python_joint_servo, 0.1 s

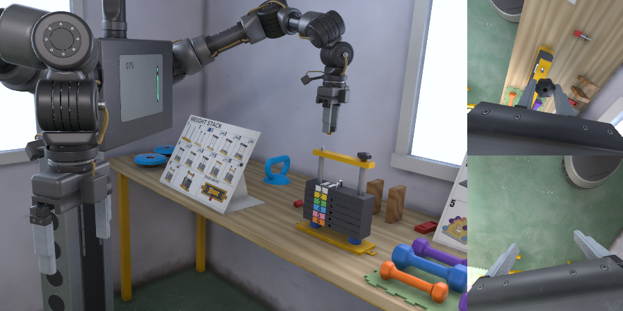R joints -13 109 8 117 -76 14 122, 353 -550 1014, 0 0 -100, 0 100 0, 110. L joints 120 19 -124 77 -74 32 124, 610 239 1084, 0 0 -100, 34 94 0, 35. Torso joints 743. Base. Camera 755 -1021 1308, -32 91 -25, 94 34 3
right.servo_j([-0.234, 1.904, 0.135, 2.036, -1.324, 0.239, 2.127])
right.gripper.move(0.110)
left.servo_j([2.089, 0.335, -2.158, 1.343, -1.293, 0.566, 2.164])
left.gripper.move(0.035)
torso.move(0.743)
base.move(0.000, 0.000, 0.000)

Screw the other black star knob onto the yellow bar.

right.servo_j([-0.231, 1.905, 0.135, 2.036, -1.326, 0.242, 2.127])
left.servo_j([2.090, 0.332, -2.161, 1.341, -1.291, 0.569, 2.368])
left.gripper.move(0.025)
torso.move(0.742)
